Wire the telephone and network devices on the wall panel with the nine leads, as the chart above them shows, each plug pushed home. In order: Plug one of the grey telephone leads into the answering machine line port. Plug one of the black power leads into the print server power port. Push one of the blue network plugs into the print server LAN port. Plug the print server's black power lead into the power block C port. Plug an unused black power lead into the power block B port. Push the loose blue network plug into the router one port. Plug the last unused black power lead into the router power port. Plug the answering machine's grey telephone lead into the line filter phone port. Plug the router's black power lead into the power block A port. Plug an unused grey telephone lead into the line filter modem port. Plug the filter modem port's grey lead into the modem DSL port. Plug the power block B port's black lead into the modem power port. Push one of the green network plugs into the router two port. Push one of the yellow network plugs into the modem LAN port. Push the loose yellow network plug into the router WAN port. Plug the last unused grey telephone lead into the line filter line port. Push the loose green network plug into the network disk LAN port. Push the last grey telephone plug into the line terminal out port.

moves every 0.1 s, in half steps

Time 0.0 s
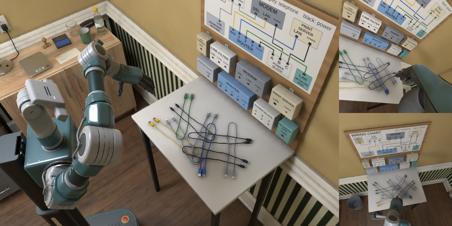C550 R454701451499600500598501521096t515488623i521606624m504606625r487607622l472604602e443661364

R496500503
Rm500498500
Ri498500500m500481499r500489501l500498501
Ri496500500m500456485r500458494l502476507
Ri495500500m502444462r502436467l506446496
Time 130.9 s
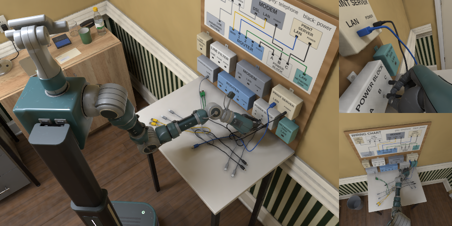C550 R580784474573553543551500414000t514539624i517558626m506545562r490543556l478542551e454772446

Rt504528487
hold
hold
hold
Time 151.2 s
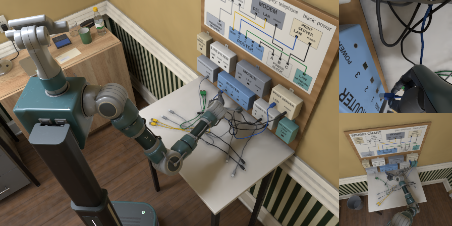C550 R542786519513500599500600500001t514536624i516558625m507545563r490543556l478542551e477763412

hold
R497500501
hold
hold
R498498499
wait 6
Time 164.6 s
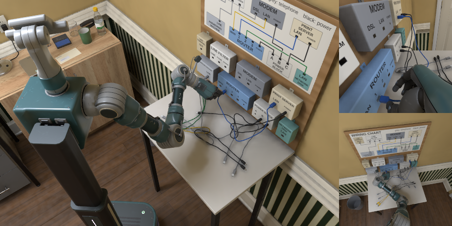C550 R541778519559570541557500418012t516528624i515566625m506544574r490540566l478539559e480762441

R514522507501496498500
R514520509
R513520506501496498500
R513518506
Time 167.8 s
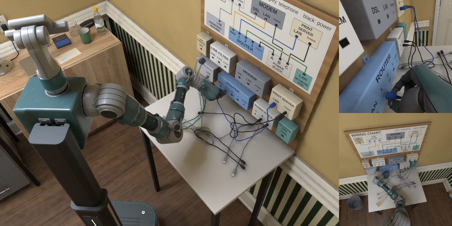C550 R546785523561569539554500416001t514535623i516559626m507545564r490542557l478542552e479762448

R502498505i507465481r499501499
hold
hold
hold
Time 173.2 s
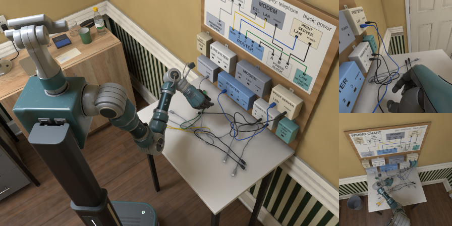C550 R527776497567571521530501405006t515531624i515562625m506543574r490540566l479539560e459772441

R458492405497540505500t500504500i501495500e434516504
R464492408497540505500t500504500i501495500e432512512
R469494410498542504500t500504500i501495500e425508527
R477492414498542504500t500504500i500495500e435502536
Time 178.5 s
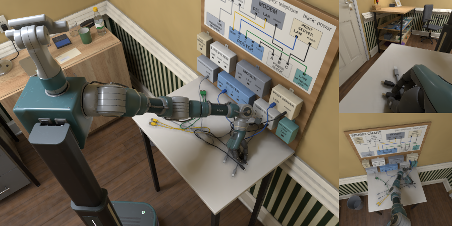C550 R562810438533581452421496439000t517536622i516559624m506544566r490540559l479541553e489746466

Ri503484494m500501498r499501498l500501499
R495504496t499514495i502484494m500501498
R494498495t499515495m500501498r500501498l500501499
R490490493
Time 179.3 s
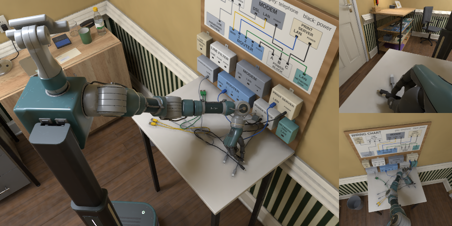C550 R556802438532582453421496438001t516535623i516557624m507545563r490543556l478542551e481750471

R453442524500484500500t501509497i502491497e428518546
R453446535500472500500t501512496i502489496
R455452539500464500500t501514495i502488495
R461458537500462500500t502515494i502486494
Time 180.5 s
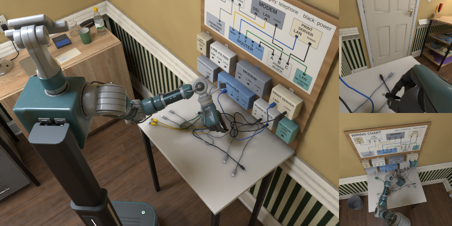C550 R541782463554583488482497402001t516535624i516557624m507545562r490543556l478542551e439762478

R496486542503462499500e485526457
R497488543502460501500e494524457
R502490543502460501500e503524455
R506492543502462501500t501507498i501492497e512522455
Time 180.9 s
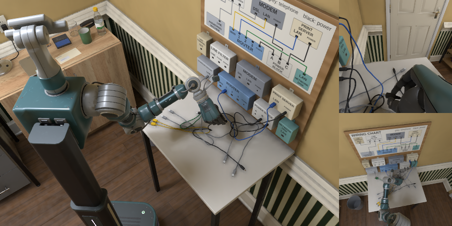C550 R541780474555583506514498401001t517536623i516557625m507545562r490543556l478542551e437767468

R515496543502462501500e524520454
R523500544502462501500i501493498e533518454
R533506542502462501500t501509497i501491497e536512462
R540512541502462501500t501511496i502489496
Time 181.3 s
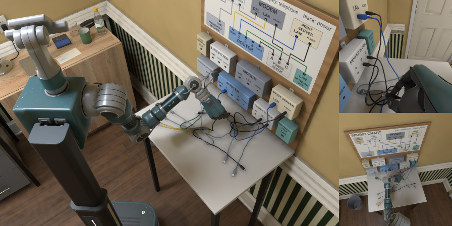C550 R547781484550584521540499408000t517536623i516557624m507545562r490543556l478542551e443771460

R546516539502464501500t501513496i502487495
R547516536502470501500t502515495i503485494
R544512528503480499500t502517494i503483493
R537508524t502517493i503482492
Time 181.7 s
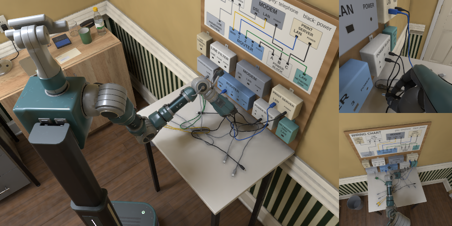C550 R555784491545584530556500417000t517536623i517557624m507545562r490543556l478542551e450770458

R529504518501498498500t502518493
R520500514t501513496i502486495
R510500507t500506499i501492498r499501499
Ri501493498
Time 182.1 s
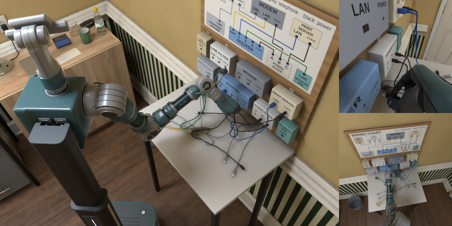C550 R560785495545584531557500418000t517536624i516557625m507545562r490543556l478542550e454768460

hold
R497498496
Rt501509497i501491497
R499498497504500495500
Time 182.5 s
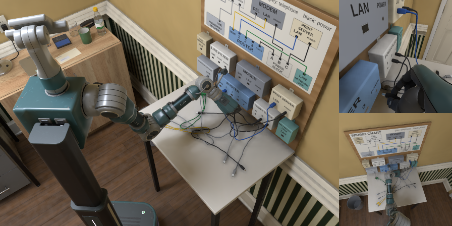C550 R560785495545584531557500418001t517535624i516557625m507545562r490543555l478542550e454768460

R501498498508500488500
R501498498512500484500
R501498498512500484500
R504500500508500488500
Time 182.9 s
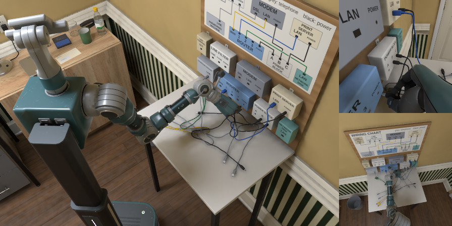C550 R561785495554576537557500418000t517536624i516557625m507545562r490543555l478542550e451770457

R507500503
R508498506
R506496505
R503498504
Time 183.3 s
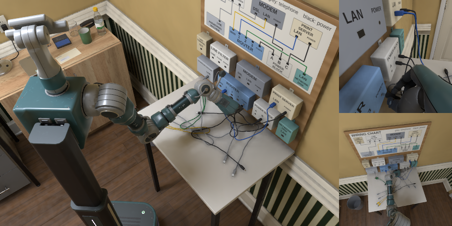C550 R563785496555575537557500418000t517536624i516557625m507545562r490543555l478542550e452770458

R501498503
hold
hold
hold
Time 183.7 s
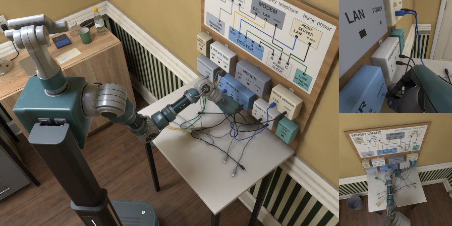C550 R564785497555575537557500418000t517536624i516557625m507545562r490543555l478542550e453770458

Rt501509497i501490496
Rt501511497i502488496
Rt501513496i502487495
Rt502515495i503485494
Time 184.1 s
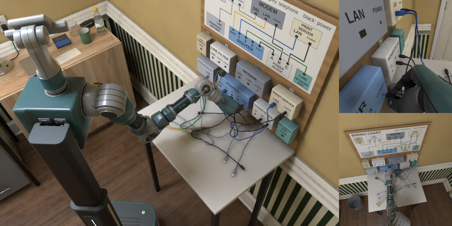C550 R564785497555575537557500418000t516536624i516557625m507545562r490543555l478542550e453769458

Rt502517494i503483493
Rt503519493i504481492
Rt502520492
Ri501480491
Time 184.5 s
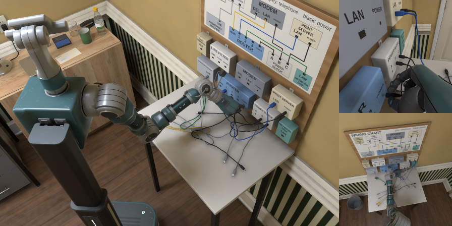C550 R564784496555575537556500417000t516537624i526555625m507545562r490543555l478542550e453769458

Rt504518493i494479490
Rt503517493i491485493
Rt505511496i492490495
Rt507506499i497492497
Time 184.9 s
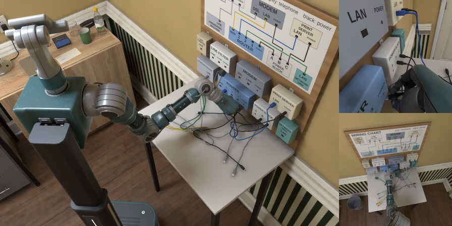C550 R564785497555575537557500418000t509539622i518557625m507545562r490543555l478542550e453769458

Rt507506499
R497498496502500496500
R495500497507500490500
R493502497512500484500
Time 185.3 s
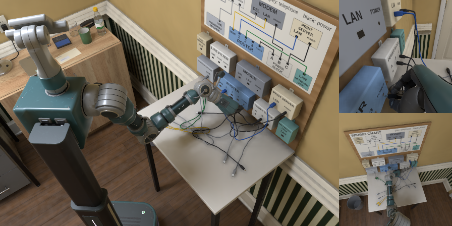C550 R564785497558571540557500418000t512536624i517557625m507545562r490543555l478542550e452770457

R494504495515500478500
R495504496516500476500
R495504496515500478500
R495504496514500480500
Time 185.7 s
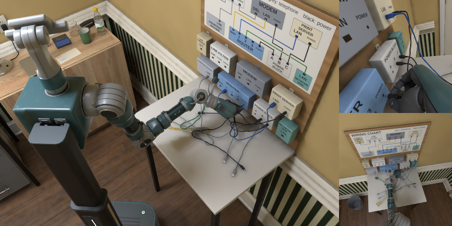C550 R564785496568557547557500418000t512536624i517557625m507545562r490543555l478542550e447772452

Re497506483
hold
R498496499
hold
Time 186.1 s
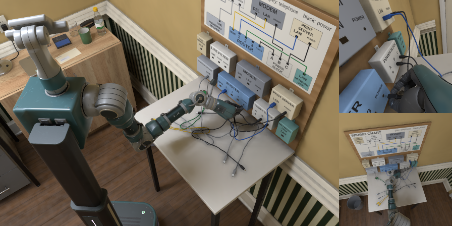C550 R563785496569554548557500418000t512536624i517557625m507545562r490543555l478542550e446773450

hold
R495498496
R492498494
R491498491
R490498493
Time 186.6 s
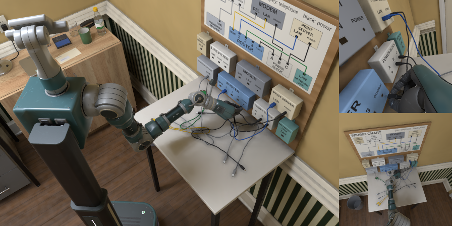C550 R562785496569554548557500418000t512536624i517557625m507545562r490543555l478542550e445773450

hold
hold
hold
R501496498
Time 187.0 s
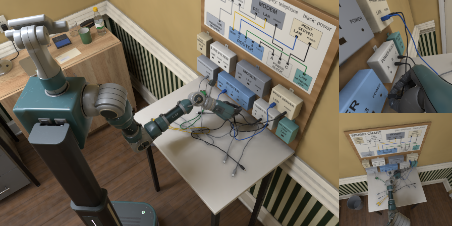C550 R562785496569554548557500418000t512536624i517557625m507545562r490543555l478542550e444774449

R504494502
R505496503
R506498505
R505498503
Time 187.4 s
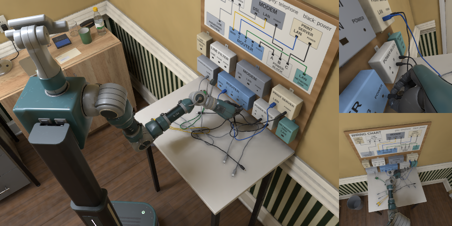C550 R563785496569554548557500418000t512536624i517557625m507545562r490543555l478542550e446773450

R505496503
R503498504
R501498503t504510497i501490496
Rt504509497i501491497
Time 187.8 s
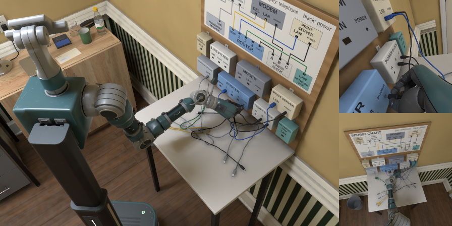C550 R564785497569554548557500418000t512536624i517557625m507545562r490543555l478542550e447773451

Rt504511497i501489496
Rt504513496i501487495
Rt504515495i502484494
Rt505520492i503480491r500500501
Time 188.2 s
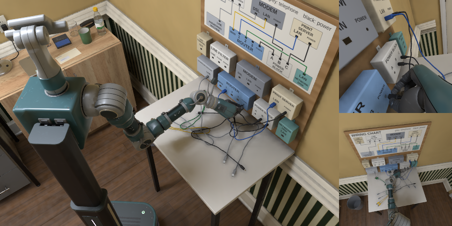C550 R564785497569554548557500418000t512536624i516557625m507545562r490543555l478542550e447773451

R499498502t506527488i505473487
R500496504t506527488i502473486
R500496509i497475487
R500500509
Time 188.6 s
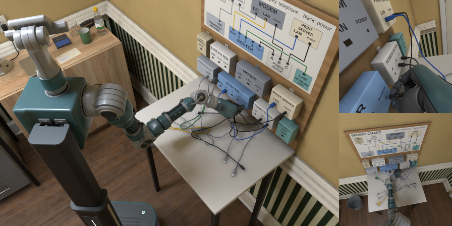C550 R565784497570553548556500417000t508539622i519555625m507545562r490543556l478542550e447773452

hold
Rt511526488i505473486
hold
hold
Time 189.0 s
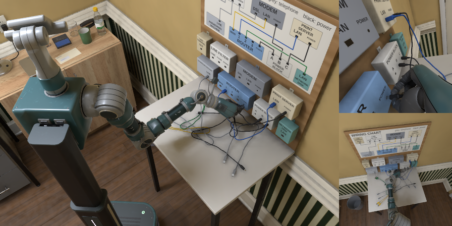C550 R565784497570553547556500417000t507539623i516556625m507545562r490543556l478542550e448772452

R497502512
R496504514
R496504514
hold
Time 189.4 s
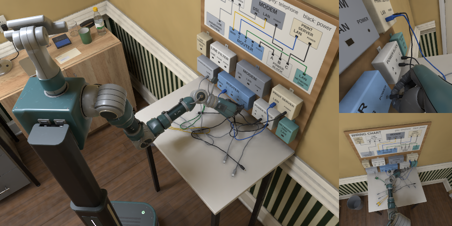C550 R565784498570553547556500417000t507539622i516556625m507545562r490543556l478542550e448772453

hold
R498504514
R497504516
R497506516
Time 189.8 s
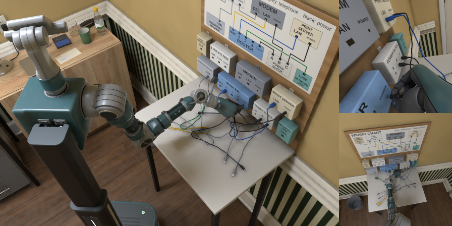C550 R565784498570553547556500417000t507539622i516556625m507545562r490543556l478542550e448772453

hold
hold
hold
R499506517
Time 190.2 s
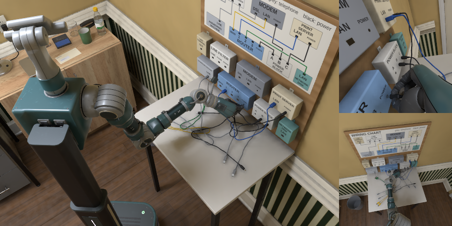C550 R565784498570553547556500417000t507539622i516556625m507545562r490543556l478542550e447772453

R500506520
hold
hold
hold
R501506521
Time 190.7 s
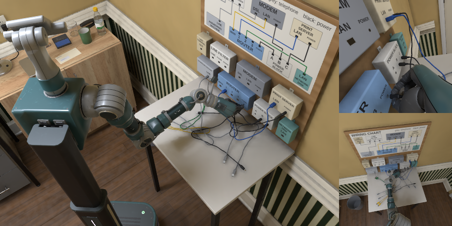C550 R565784498570553547556500417000t507539622i516557625m507545562r490543556l478542550e448772453

R502508523
hold
hold
hold
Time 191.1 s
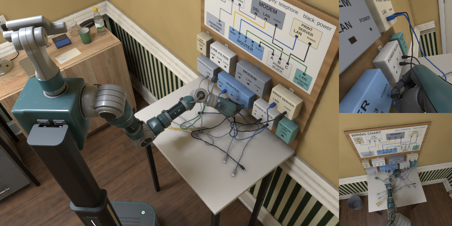C550 R565784499570553547556499417000t507540622i516558625m507545562r490543556l478542550e448772454

hold
hold
hold
hold
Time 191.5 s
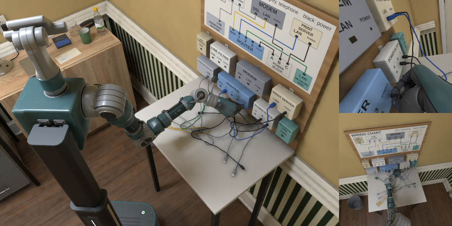C550 R565784499570553547556500417000t508539622i516558625m507545562r490543556l478542550e448772454

hold
R501504516t511529486i507467482
R503502517t511532484i507464480
Ri508464480
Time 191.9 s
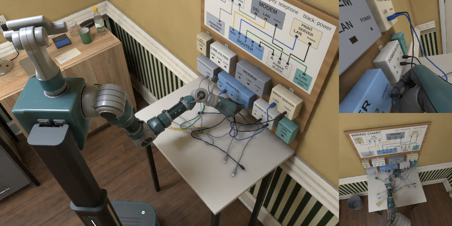C550 R565784499570553547556500417000t507540622i516558625m507545562r490543556l478542550e448772454

Rt512532484
Rr500500499
hold
hold
R500504520
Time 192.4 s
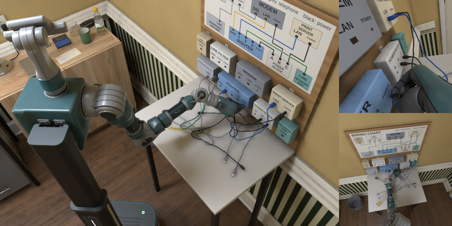C550 R566784499570554547556500417000t506541622i516558625m507545562r490543556l478542550e449772454

R501504521
R501504521
hold
hold
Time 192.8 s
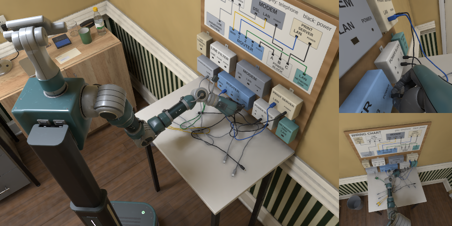C550 R566784499570554547555500417000t506541622i516558625m507545562r490543556l478542550e449772455

R498504508t512527487i506467483
R495502497t512526488i506468484
R495502497t511518493i504476489m500500502r500499502l500499501
Rt509503499i500492496m500499507r500498506l501499503
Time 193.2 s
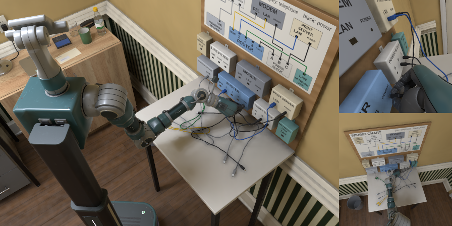C550 R566784499570554547556500417000t507541622i517558626m507545563r490543556l478542551e448772453

Rt509492502i499503499m500500507r500499506l501497507
Rt508491502i498505500m500499509r500498508l501498507
Rt507493502r500499505
Rt502496501i499503501l500500503
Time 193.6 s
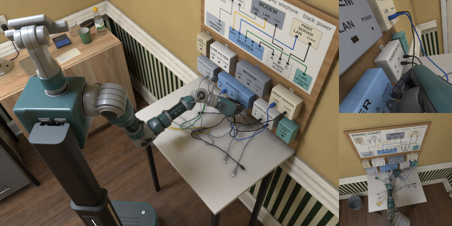C550 R565784500569554548557500418006t515532624i515563625m507544573r490540565l479539558e448772453

R494500493t500499500m499500502r500500502
R491502487i500499500r500500501
R490502484t499501500m500500501
R491502487
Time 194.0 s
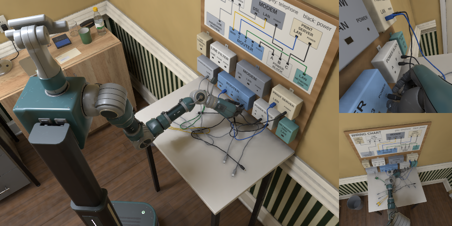C550 R564784497569554548557500418007t516531624i515563626m506543574r490540566l478539559e446773452

R493502492
hold
hold
Rt499503500i500497500
Rt500505500i501494500
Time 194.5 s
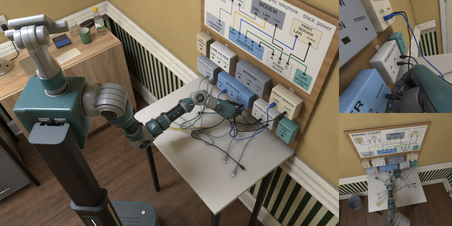C550 R564785497569554548557500418006t515532625i515562626m507543574r490540566l478539559e446773451

Rt500505500
Rt500506500i501494500
Rt500505498i500495498
Rt501513495i502487495m500500497r500500498l500501498
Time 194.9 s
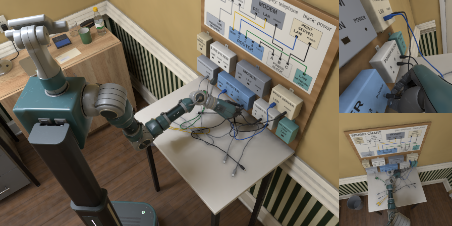C550 R564785497569554548557500418001t515535625i516558626m507543574r490540566l478539559e446773451

Rt503521491i504479490r500500497l501500497
Rt503523491i504478490m500500497l501501497
Ri504478490m500500497r500500497l501501497
Rm500500497r500500497
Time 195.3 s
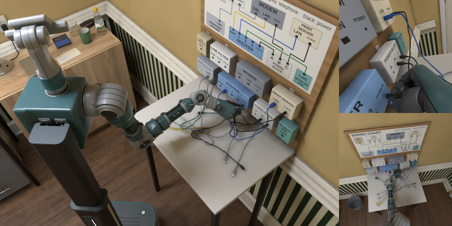C550 R564785497569554548557500418000t515537624i517557625m507544571r490540563l479540556e446773451

Rm500500497l500500498
Rm500500497r500500497l500500498
hold
Rm500500497r500501497l500501498
hold
Rt503525489i503474488m500500497r500501498l500501498
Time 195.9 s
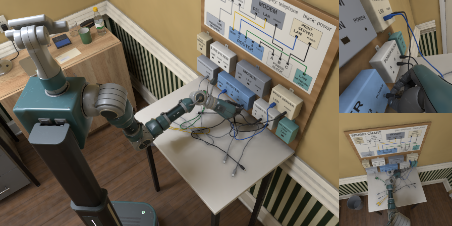C550 R564785497569554548557500418000t515537624i518557625m507544565r490541558l478541552e446773451

R497496501t504530486i505470484m500501498r500501498
R498494504t504531485i505469483m500501498l500501499
R500494509t505531485i506468483r500501499
R502496510r499502499
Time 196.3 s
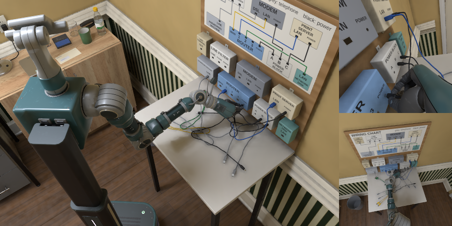C550 R564784497570554547556500417000t515538624i516557625m507545563r490542556l478542551e446773452

hold
hold
R504500511t504529486i506469484
R505500513t504526488i506472486
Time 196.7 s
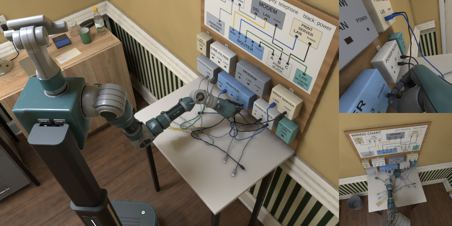C550 R564785498570554547556500417000t515538624i516557626m507545563r489543556l478542551e446773453

R505500513t504524490i505474488
Rt504522491i505475489
Ri505476489
Rt503521492
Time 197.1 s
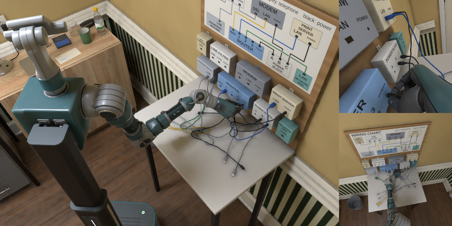C550 R564785498570554547556500417000t515538624i516558626m507545563r489543556l478542551e447772453

R504498511501498498500t504524490i506473487
R506498510t505529486i507468483
R508498511t505530485i507467482
hold
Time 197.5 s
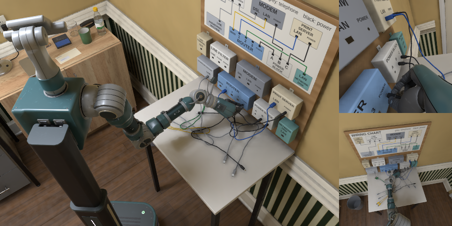C550 R564784498570554547556500417000t515538624i516557625m507545563r489543556l478542551e447772453

R506498510
hold
hold
R508500511
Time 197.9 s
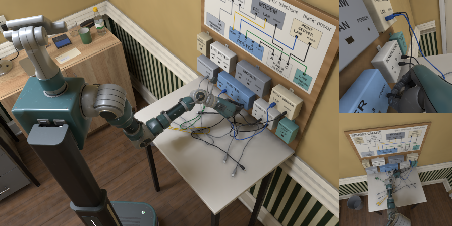C550 R564784498570554547556500417000t515538624i516557626m507545563r489543556l478542551e447772453

R511500510
hold
hold
R505498509
